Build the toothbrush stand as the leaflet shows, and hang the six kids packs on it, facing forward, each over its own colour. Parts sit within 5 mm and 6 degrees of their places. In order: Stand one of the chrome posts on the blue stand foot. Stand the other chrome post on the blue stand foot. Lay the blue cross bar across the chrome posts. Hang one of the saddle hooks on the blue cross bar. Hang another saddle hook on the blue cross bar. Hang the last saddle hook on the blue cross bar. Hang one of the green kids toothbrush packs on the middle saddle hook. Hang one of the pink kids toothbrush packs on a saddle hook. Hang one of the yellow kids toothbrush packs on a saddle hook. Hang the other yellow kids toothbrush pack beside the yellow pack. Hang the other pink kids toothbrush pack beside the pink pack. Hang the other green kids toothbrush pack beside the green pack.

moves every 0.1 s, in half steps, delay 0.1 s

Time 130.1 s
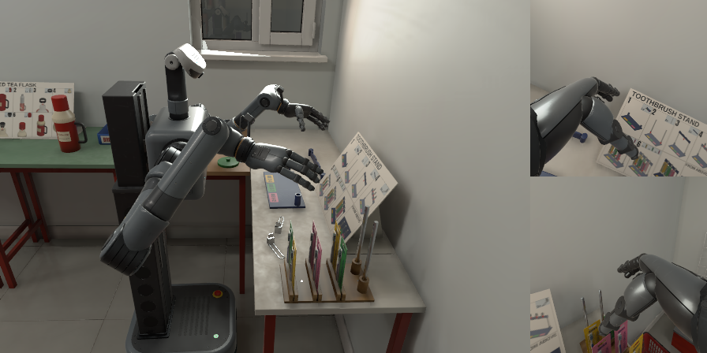C527 R525604454573566517552462424096t517487622i529606624m506607625r482607621e425637416 L551622594551549429418503443096t517513622i529394624m506393625r482393621e452660652

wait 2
Lr501511502
Lr504542495
Lr505563468
Lr504551450
Lr501523457
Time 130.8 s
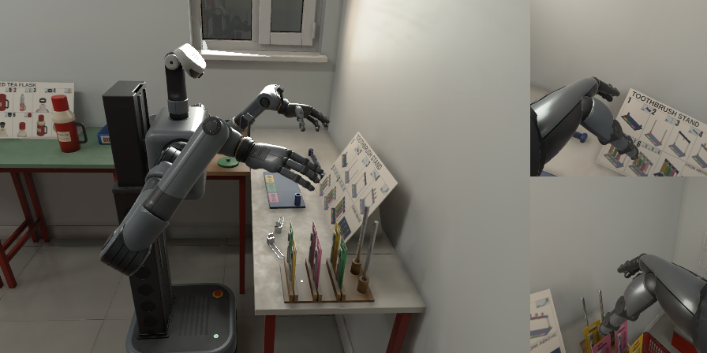C527 R525604454573566517552462424096t517487622i529606624m506607625r482607621e425637416 L551622594551549429418503443096t517513622i529394624m506393625r486438613e452660652

hold
Lr500501493
Lr500499495
L500498500t500494502i499506501m500506500
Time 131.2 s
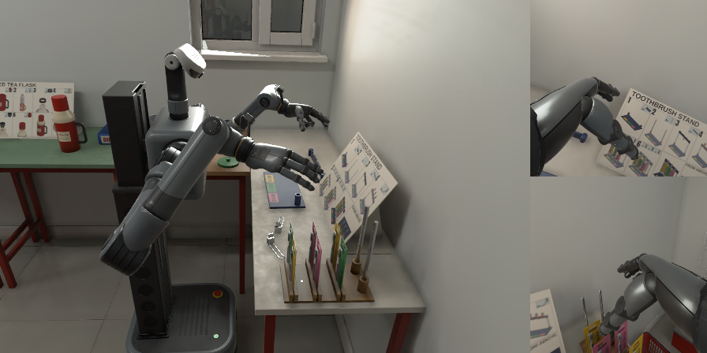C527 R525604454573566517552462424096t517487622i529606624m506607625r482607621e425637416 L551622594551549429418503443096t517513622i529394624m506393625r487461570e452660652

L500496500t500489502i499511501m500512500
L500494500t500488501i499511500m500512500
Lt500488500i499512500m500512500
Lt500490500i499512500m500512500
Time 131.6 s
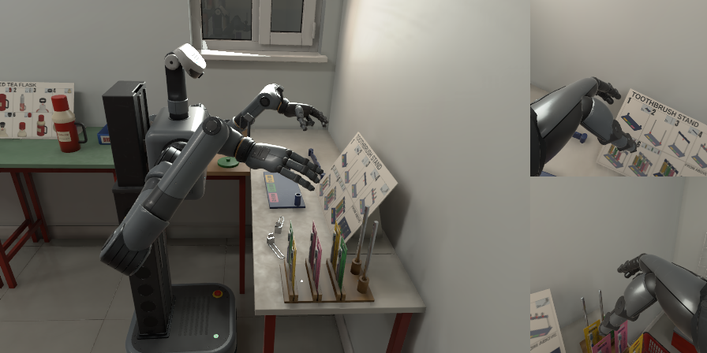C527 R525604454573566517552462424096t517487622i529606624m506607625r482607621e425637416 L551621594551549429418503444082t517503624i528405625m506404625r487460567e453660653

Lt500488500i499513500m500512500
Lt500487500i499512500m500512500
Lt500490500i500505500m500505500
R500498500 Lt500497500i500504500m500505500
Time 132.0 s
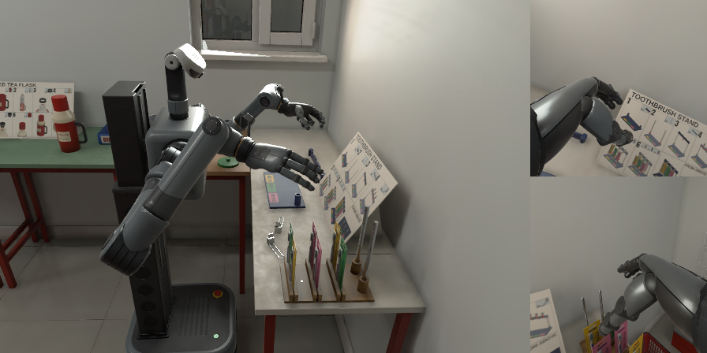C527 R525604454573566517552462424096t517487622i529606624m506607625r482607621e425637416 L551621594551549429418503443053t517489624i527420625m506419625r487460567e453660653

R500490500e500490500 L500490500t500498500m500503500e500490500
R500474500e500474500 L500474500t500498500i500502500e500476500
R500460500e502462500 L500460500t501487498i499507499m500506498r500500498e500462500
R498450500e504452498 L498450500t500497500i500502500m500502500r500500499e504452502
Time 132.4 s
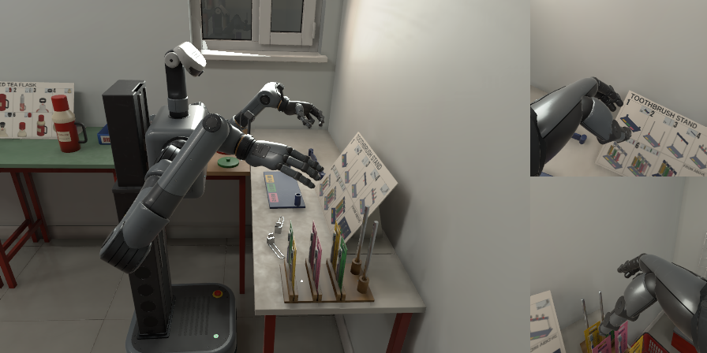C527 R526601454573566517552462424096t517487622i529606624m506607625r482607621e426634416 L551618594551549429418503443043t517484624i526424625m506423625r487460567e453657653

R498448500e504452496 L498450500t500502500i500498500m500499500r500500501e506452502
R500456500e502458498 L500458500r500500501e502460500
R502460500e500460500 L502460500e500460500
R500462500e498462500 L500462500e498460500
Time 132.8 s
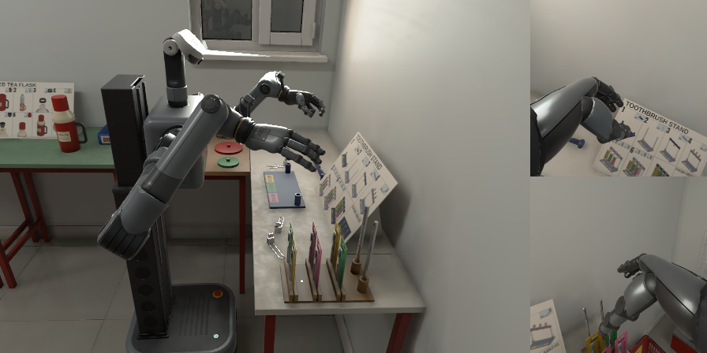C527 R525591454573566517552462424096t517487622i529606624m506607625r482607621e427624415 L551607594551549429418503443040t517481624i526425624m506425624r487460567e454647653

R500460500e500462500 L500460500e498460500
R500466500e496464502 L500466500e494464498
R500480500e490476504 L500480500e492476498
hold
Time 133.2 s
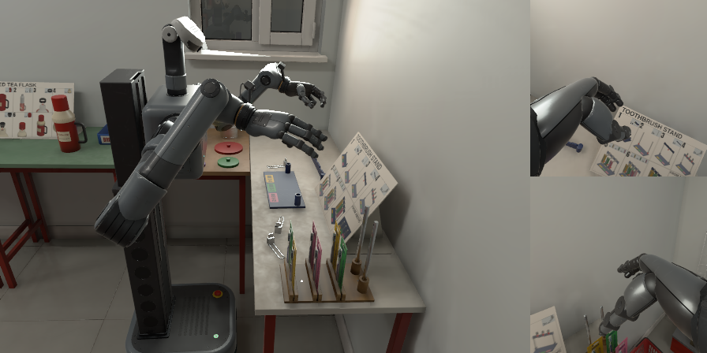C527 R525582454573566517552462424096t517487622i529606623m506607625r482607621e426616416 L551599594551549429418503443042t517482624i526424624m506424624r487460567e454639653

hold
hold
hold
hold
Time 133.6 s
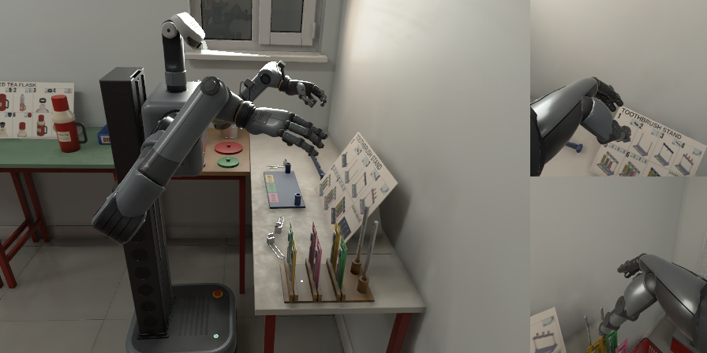C527 R525582454573566517552462424096t517487622i529606623m506607625r482607621e425615416 L551599594551549429418503443042t517482624i526424624m506424624r487460567e453638653

B500500503
B500500511
B500500525
R500500502 L500500504 B500500539
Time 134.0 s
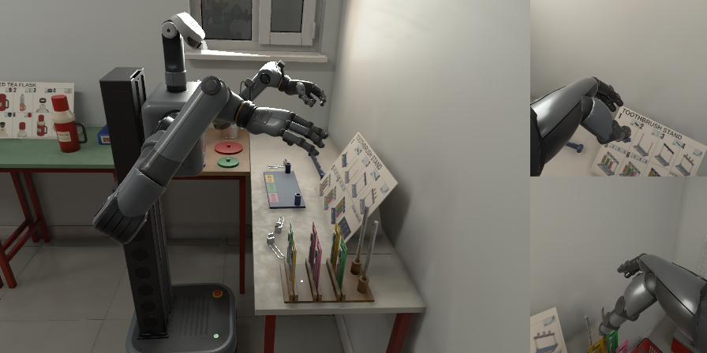C527 R526582455573566518553462424096t517487622i529606623m506607625r482607621e427615416 L550598595551549429418503443042t517482624i526424624m506424624r487460567e452638653

R502500504 B500500550
B500500558
R500498502 L498500502 B500500565
B500500571
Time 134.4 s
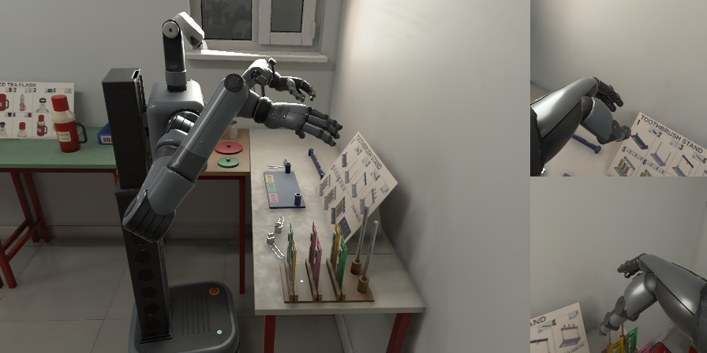C527 R537582471570566528563462432096t517487622i529606623m506607625r482607621e444614418 L541598613561549437427503432042t517482624i526424624m506424624r487460567e435637656

R500500502 B500500576
B500500578
B500500576
B500500572
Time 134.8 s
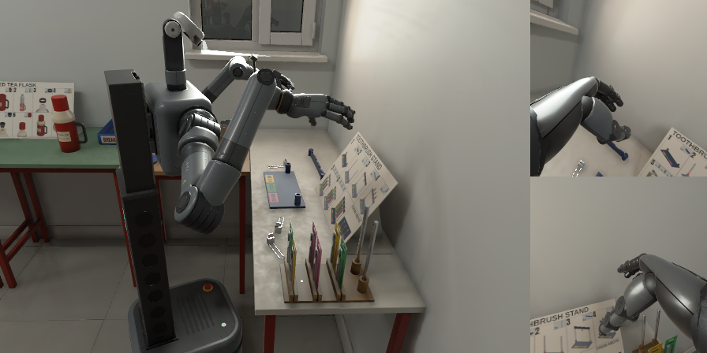C527 R550582499562566543577462448096t517487622i529606623m506607625r482607621e470614427 L521598638573549453444503417042t517482624i526424624m506424624r487460567e408638657

B500500567
B500500561
B500500552
R500500498 B500500541
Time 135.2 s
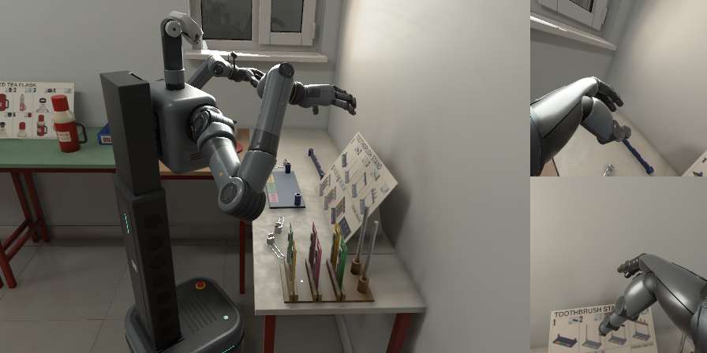C527 R555582527552566555586462465096t517487622i529606623m506607625r482607621e492614440 L498598657581549469462503407042t517482624i526424624m506424624r487460567e384638652

B500500529
R500500496 L502500498 B500500516
R500500494 L504500496 B498500505
B488500499
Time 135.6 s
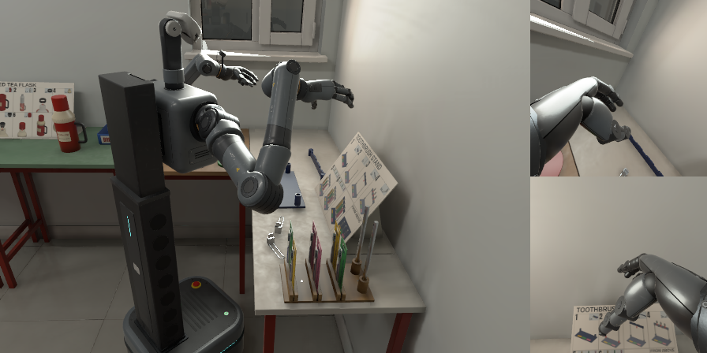C527 R555582540546566560589462473096t517487622i529606623m506607625r482607621e501614447 L487599665584549477471503404042t517482624i526424624m506424624r487460567e374638648

B474500498
R492496494 B460500498
B450500499
B443500499
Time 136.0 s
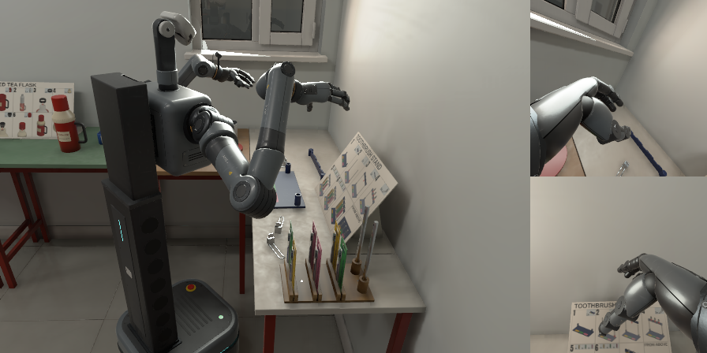C527 R549582533546566559589462473096t517487622i529606623m506607625r482607621e494615440 L481599658584549476471503404042t517482624i526424624m506424624r487460567e367638641

B442500499
L502500502 B446500499
B454500499
B465500500
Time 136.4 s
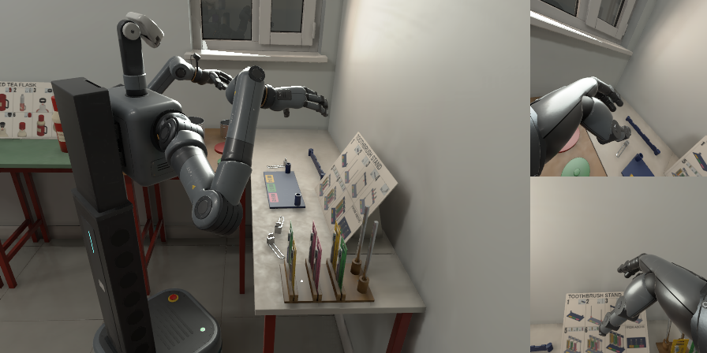C527 R530582514547565559588462473096t517487622i529606623m506607625r482607621e476615422 L462598639584549476471504404042t517482624i526424624m506424624r487460567e349637625

B479500500
B493500499
B500500493
B502500484
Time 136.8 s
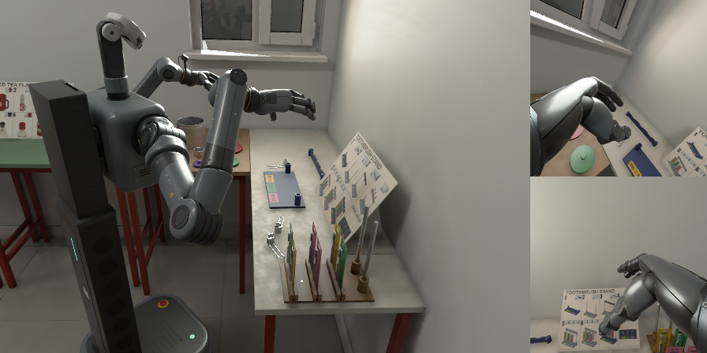C527 R522581506547565560588462473096t517487622i529606623m506607625r482607621e468615415 L455598632584549476471504404042t517482624i526424624m506424624r487460567e342637617

B501500473
L498496494 B500500464
R496498492 B499500456
B500500449
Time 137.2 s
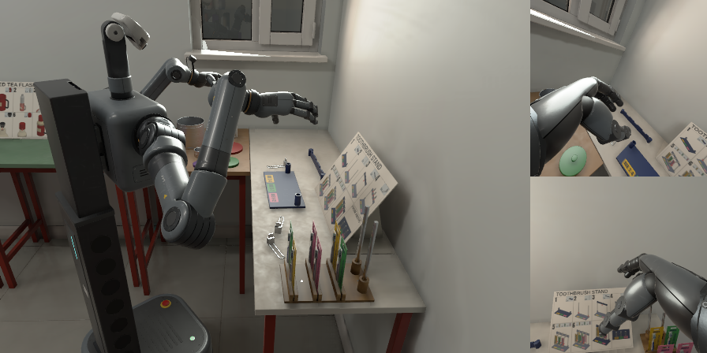C527 R523582498551566556586462467096t517487622i529606623m506607625r482607621e462615410 L465598628582549470464503407042t517482624i526424624m506424624r487460567e351637621

L502502500 B500500442
Re492490496 B500500436
L500500498 B500500431
B500500425
